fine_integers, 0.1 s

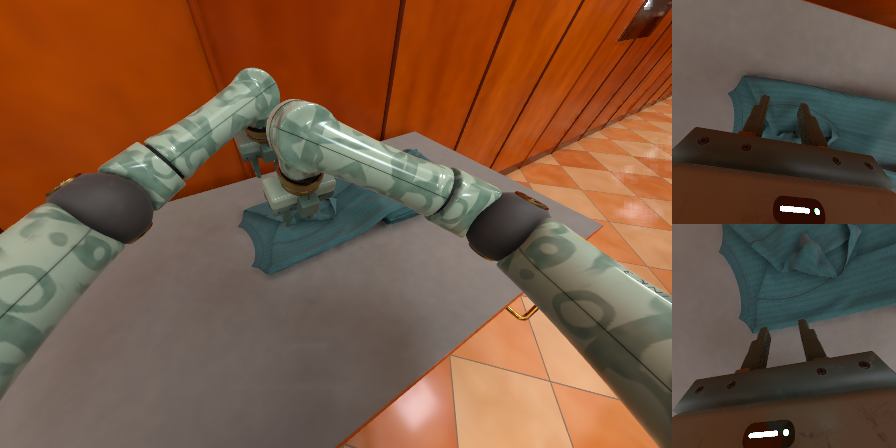R 556 80 903, 30 17 -94, 49 -87 0, 40. L 733 182 904, 31 17 -94, 50 -87 0, 40. Base. Head 0 45. Camera 218 2 1219, 71 0 -71, 0 -100 0
55554,7964,90346,-29060,-7598,-5184,4003,73322,18179,90377,-29048,-7750,-5283,4004,0,0,0,24,7867

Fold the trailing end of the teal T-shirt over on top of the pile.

55657,7869,90275,-29047,-7591,-5167,4003,73417,18088,90305,-29035,-7744,-5266,4004,-1060,1842,-2,24,7866
